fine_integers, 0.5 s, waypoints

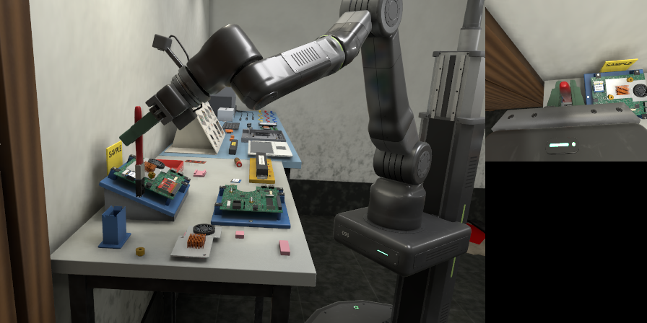R 796 -29 185, 63 -43 -65, -56 -83 0, 16. Camera 988 629 309, -53 -82 -24, -85 53 4
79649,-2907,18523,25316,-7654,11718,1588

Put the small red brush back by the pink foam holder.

84599,-2598,15367,25276,-7642,11831,5
